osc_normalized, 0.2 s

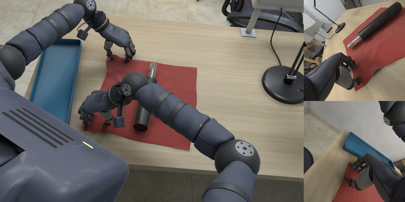R 397 203 16, -1 3 -100, -37 93 3, 35, tips 15 22 124, 21 71 125, 4 72 125, -12 69 121, -27 71 109. L 658 303 15, 1 -3 -100, -37 93 -3, 35, tips 15 -22 124, 21 -71 125, 4 -73 125, -12 -69 122, -28 -71 110. Camera 30 -152 821, 53 26 -81, 52 -85 7

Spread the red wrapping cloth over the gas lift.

[0.006, -0.014, 0.001, 0.000, 0.000, 0.000, 0.54, 0.002, 0.026, -0.003, 0.000, -0.006, -0.002, 0.000, -0.010, -0.002, 0.000, 0.000, 0.000, 0.000, 0.000, 0.000, 0.005, -0.017, 0.001, 0.000, 0.000, 0.000, 0.54, 0.003, -0.019, -0.003, 0.000, 0.007, 0.000, 0.000, 0.011, 0.000, 0.000, 0.000, 0.000, 0.000, 0.000, 0.000]
